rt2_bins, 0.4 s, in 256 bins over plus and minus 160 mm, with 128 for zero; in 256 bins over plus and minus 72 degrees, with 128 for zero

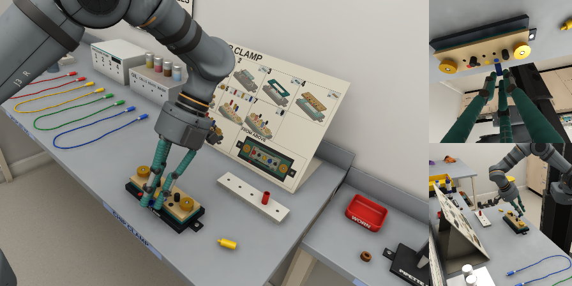R 218 -323 61, -21 45 -87, -59 -76 -25, 18. Base. Camera -195 -233 502, 72 -39 -57, -40 -91 10

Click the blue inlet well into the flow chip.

0 131 122 135 101 115 130 228 128 128 128
